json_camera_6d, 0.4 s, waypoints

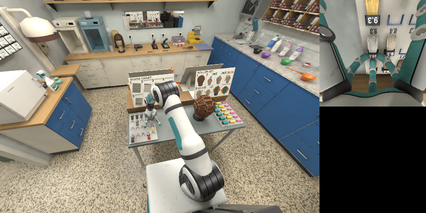R -83 120 1057, 0 67 74, -71 -52 47, 91, tips 0 -119 127, 111 -36 129, 12 13 144, -14 20 147, -16 -7 143. Base. Head -11 48. Camera 906, 0 -67 -75
{"arm": {"position": [-0.083, 0.120, 1.057], "rotation": [-0.699, 0.530, -0.480, -0.715, -0.522, 0.466], "gripper": 0.091, "thumb": [0.000, -0.119, 0.127], "index": [0.111, -0.036, 0.129], "middle": [0.012, 0.013, 0.144], "ring": [-0.014, 0.020, 0.147], "little": [-0.016, -0.007, 0.143]}, "base": [0.000, 0.000, 0.000], "head": [-0.188, 0.841]}

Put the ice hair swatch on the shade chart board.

{"arm": {"position": [-0.084, 0.125, 1.063], "rotation": [-0.700, 0.528, -0.480, -0.714, -0.523, 0.466], "gripper": 0.077, "thumb": [0.000, -0.119, 0.127], "index": [0.112, -0.037, 0.130], "middle": [0.001, 0.005, 0.136], "ring": [-0.014, 0.020, 0.147], "little": [-0.005, 0.000, 0.135]}, "base": [0.000, 0.000, 0.000], "head": [-0.188, 0.841]}
